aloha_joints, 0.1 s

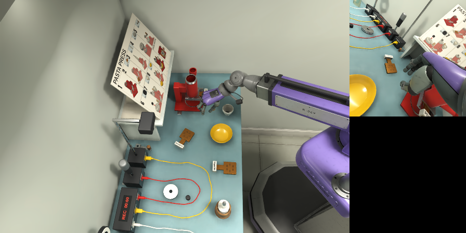R joints -23 78 37 50 -53 -74, 542 354 917, 7 23 -97, 26 94 24, 25, tips 15 28 122, 24 67 123, 6 67 123, -9 31 78, -18 32 70. Torso joints 695. Base. Camera -31 706 1992, 50 -16 -85, -48 -87 -12
[-0.404, 1.358, 0.037, 0.869, -0.919, -1.294, 0.27, 0.015, 0.028, 0.122, 0.024, 0.067, 0.123, 0.006, 0.067, 0.123, -0.009, 0.031, 0.078, -0.018, 0.032, 0.070, 0.695, 0.000, 0.000, 0.000]

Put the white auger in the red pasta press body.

[-0.475, 1.375, 0.028, 0.857, -0.985, -1.311, 0.26, 0.015, 0.027, 0.122, 0.024, 0.067, 0.123, 0.006, 0.067, 0.123, -0.009, 0.031, 0.077, -0.018, 0.032, 0.070, 0.695, 0.000, 0.000, 0.000]
